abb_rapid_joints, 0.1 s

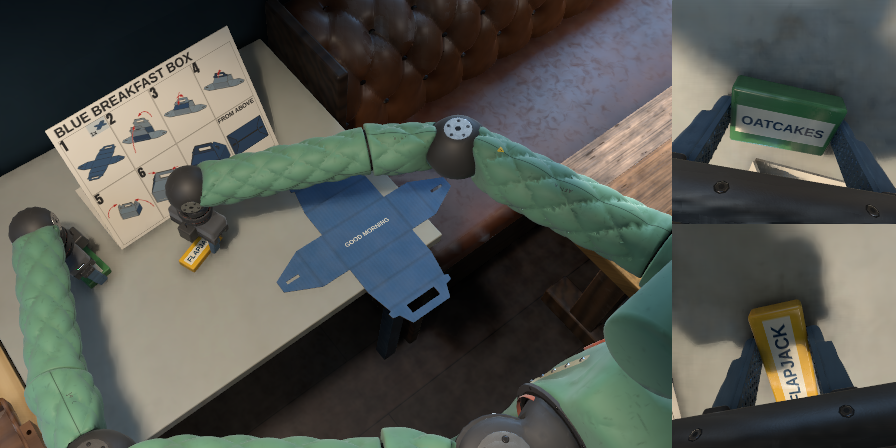R joints 83 -16 -95 54 86 -83 -48, 785 408 16, 0 0 -100, -88 -48 0, 39. L joints 88 64 -101 72 104 -72 -67, 855 643 19, 7 -20 -98, 95 31 0, 83. Torso joints 586. Camera 31 549 1387, 42 -26 -87, -50 -86 1
T_ROB_R: MoveAbsJ [83.1,-16.4,-94.8,53.5,86.1,-83.2,-47.9], vmax, fine, tool0;
T_ROB_R: g_MoveTo 39.3;
T_ROB_L: MoveAbsJ [88.5,63.6,-101.3,72.2,104.0,-71.9,-66.9], vmax, fine, tool0;
T_ROB_L: g_MoveTo 83.4;
Set_torso [586.0];

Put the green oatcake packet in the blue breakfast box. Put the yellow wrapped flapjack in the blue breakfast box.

T_ROB_R: MoveAbsJ [84.3,-16.3,-95.7,54.0,87.7,-82.9,-47.6], vmax, fine, tool0;
T_ROB_R: g_MoveTo 33.9;
T_ROB_L: MoveAbsJ [89.2,63.9,-101.2,72.6,104.0,-72.7,-66.6], vmax, fine, tool0;
T_ROB_L: g_MoveTo 79.0;
Set_torso [584.0];
